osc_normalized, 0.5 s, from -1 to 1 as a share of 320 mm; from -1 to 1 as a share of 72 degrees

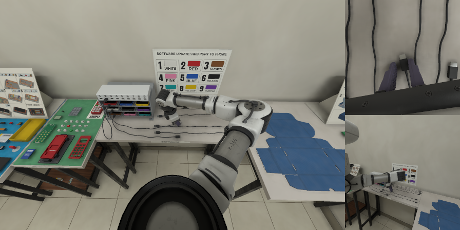R 723 -32 15, 10 -32 -94, -96 -29 0, 25. Base. Head 0 49. Camera 248 0 619, 66 0 -75, 0 -100 0

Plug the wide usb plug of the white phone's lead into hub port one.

[0.000, 0.000, 0.000, 0.000, 0.000, 0.000, 0.95, 0.000, 0.000, 0.000, 0.000, 0.000]
